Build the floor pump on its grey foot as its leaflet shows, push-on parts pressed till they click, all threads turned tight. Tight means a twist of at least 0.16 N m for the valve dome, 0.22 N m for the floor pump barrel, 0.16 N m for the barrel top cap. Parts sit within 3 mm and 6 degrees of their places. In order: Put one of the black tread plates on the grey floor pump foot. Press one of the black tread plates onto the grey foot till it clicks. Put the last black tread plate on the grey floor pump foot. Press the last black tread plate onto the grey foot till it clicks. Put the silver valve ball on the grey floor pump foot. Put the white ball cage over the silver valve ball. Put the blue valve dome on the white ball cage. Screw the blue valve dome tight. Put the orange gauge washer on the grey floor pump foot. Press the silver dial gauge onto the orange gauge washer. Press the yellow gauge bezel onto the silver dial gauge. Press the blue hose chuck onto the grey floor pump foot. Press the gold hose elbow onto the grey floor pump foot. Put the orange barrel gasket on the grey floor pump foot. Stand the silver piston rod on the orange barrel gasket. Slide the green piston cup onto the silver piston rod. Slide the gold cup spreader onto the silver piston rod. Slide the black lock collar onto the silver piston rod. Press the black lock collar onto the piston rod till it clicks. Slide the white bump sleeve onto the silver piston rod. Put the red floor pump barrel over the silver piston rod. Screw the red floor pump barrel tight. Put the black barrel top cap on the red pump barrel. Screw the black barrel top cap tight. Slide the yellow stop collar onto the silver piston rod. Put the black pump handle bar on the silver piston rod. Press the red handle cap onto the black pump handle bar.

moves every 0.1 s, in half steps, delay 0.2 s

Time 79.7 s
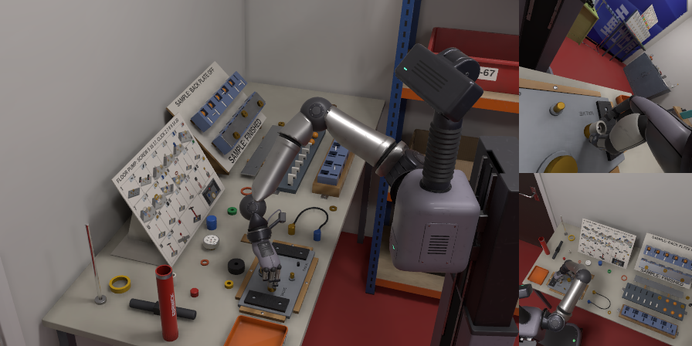C532 R508770551501600500536499407012t513522605i513555606m505538552r492536547e538677606

Ri500505500m500499507r500500505
Rm500499506r500499505
Rm500500504r500499504
R502488498r500499503
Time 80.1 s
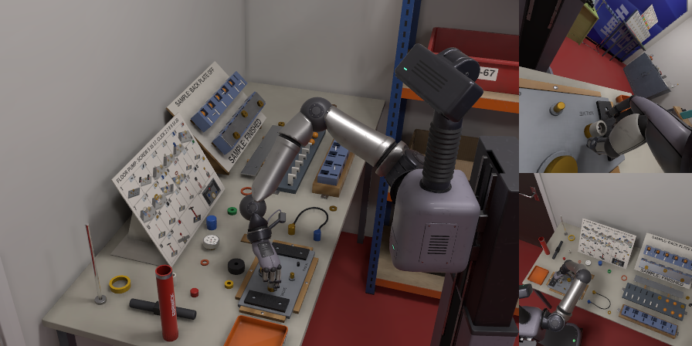C532 R508771551501600500536499407021t513516605i513563606m505536556r492535549e538677606

R502472498m500501502r500500502
R498454504500504500500
R491442516500510500500
R485440525500514500500
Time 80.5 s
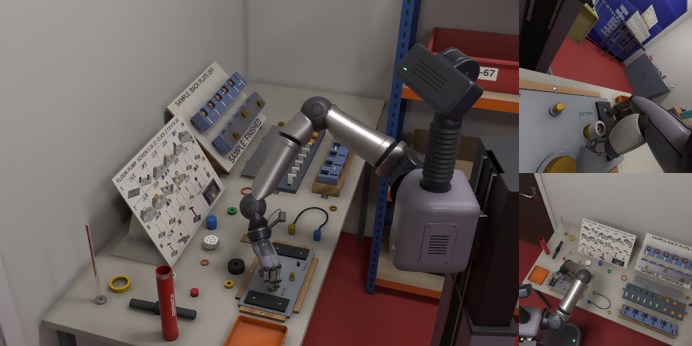C532 R508769551501600500536499407022t513515605i513564606m505536562r492534555e539676606

R482448529500516500500
R485462525502512500500
R491478516502508500500
hold
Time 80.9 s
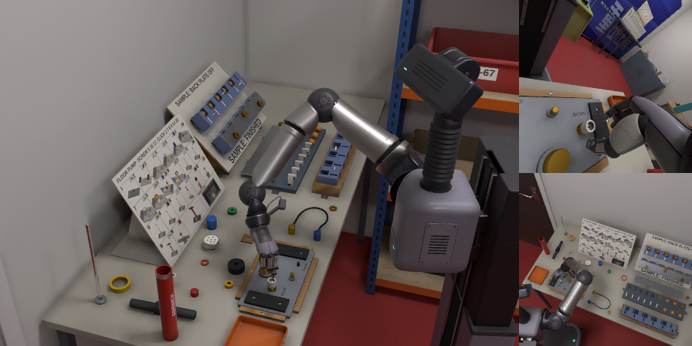C532 R506760554501600499530499405023t513515605i513564606m505537562r492534555e543671608

hold
hold
R500498498
hold
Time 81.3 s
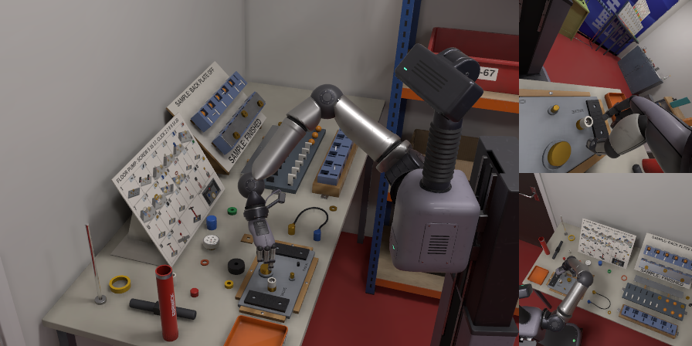C532 R505758556501600500527500404023t513515605i513564606m505537562r492534555e544669609

Ri500501500
Rt500494501i501508501m499500510
Rt500485501i504517501m499511529
Rt500479499i505519499m499537539
Rt500481498i504515498m500549531
Ri504510498m501537514
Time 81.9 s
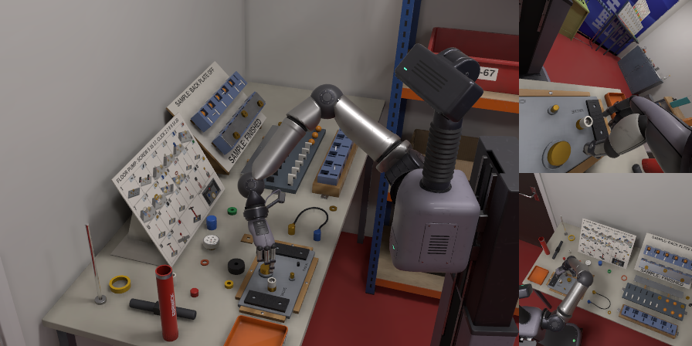C532 R505758556501600500527500404041t513505606i515577607m504541584r492534555e544669609

Rm501522502
Rm501509499
hold
R493494510500506500500t500512501i500492500m500492499
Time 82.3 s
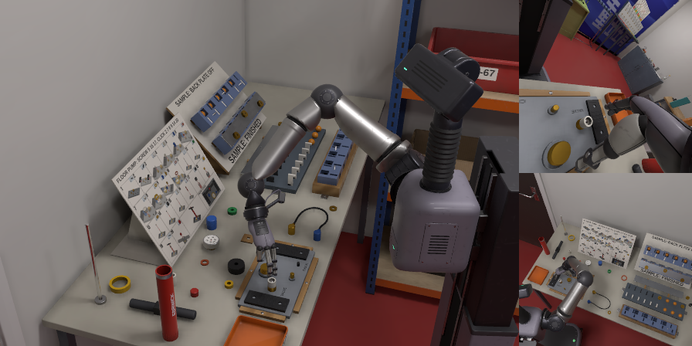C532 R505758556501600500527500404080t513490603i520588605m505587606r492534555e544669609

R482486531500516500500t500514502i500488501m500489500
R467476556500528500500t500507501i500489500m500488500
R454466578500540500500t500504500i500496500m500495500e531488528
R445464593500546500500i500498500m500496500
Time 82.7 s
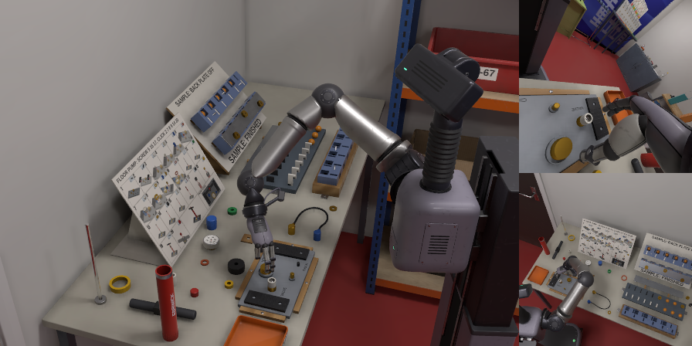C532 R503757559501600500522500403066t513501605i520578606m505580605r492534555e545669610

R440464601500550500500
R438470605500550500500
R436474605502552502500t500506500i500496500m500496500r500500499
R436480607502552502500t500501500i500499500m500499500r500500501
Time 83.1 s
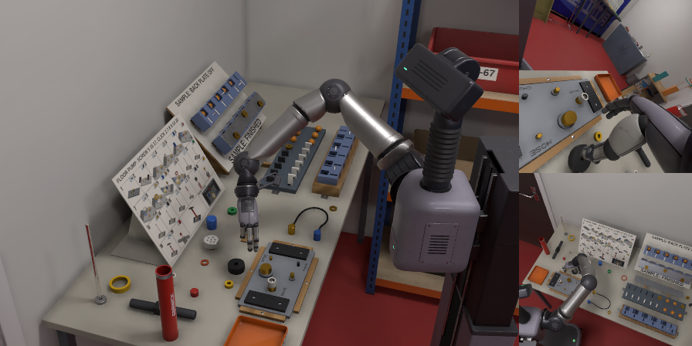C532 R495752572501600499501499400060t513503605i520575606m505575605r492534555e550668615

R436484607502552502500t500506500i500498500m500497500r500500499
R436488609500552500500t500498500i500502500m500502500r500500501
R436492609500552500500
R436496609502552500500
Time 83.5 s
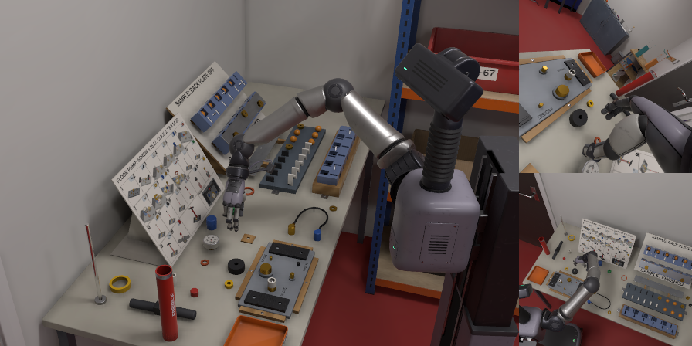C532 R484748591500600499469500405053t513507605i520573606m505573605r492534555e553669619

R436498609502552502500
R438504605502550502500
R443518597502550502500
R451540581502550500500
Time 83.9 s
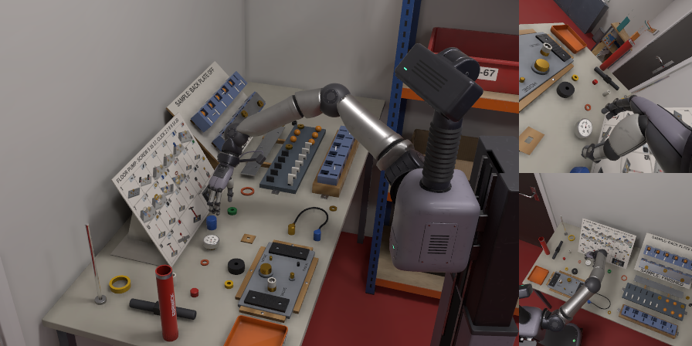C532 R473748608501600499444500417058t513504605i520575606m505575605r492534556e551673620

R463566560502548500500
R476578539502538502500
R489580521502524502500
R496562508
